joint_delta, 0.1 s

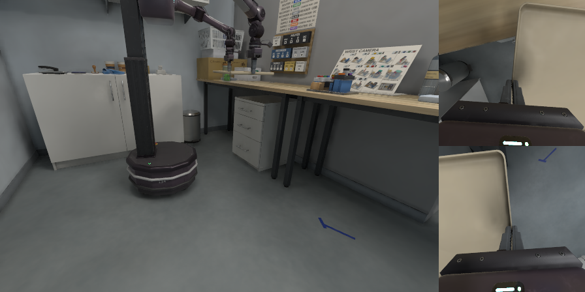R joints 83 33 -112 61 -64 6 -59, 578 -272 858, 0 0 -100, 0 -100 0, 3. L joints 83 34 -113 62 -63 7 -58, 573 285 858, -1 0 -100, 1 -100 0, 3. Torso joints 808. Base. Camera 136 -1434 868, 20 91 -37, 98 -20 2

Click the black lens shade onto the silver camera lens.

R501502501504501498501497 L500499500498498502501497 B525513556
